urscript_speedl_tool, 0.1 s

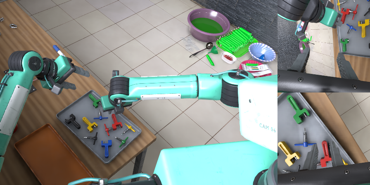R -12 903 639, -9 96 27, 94 0 34, 26. L -135 714 621, 60 70 38, -66 70 -25, 60. Camera 964, 8 77 63, 100 -10 0

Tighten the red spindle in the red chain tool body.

speedl(in_tool([-0.054, -0.006, -0.172, 0.00, 0.00, 0.00]), a=5) # right
rq_move(102) # right
speedl(in_tool([0.000, 0.000, 0.000, 0.00, 0.00, 0.00]), a=5) # left
rq_move(115) # left
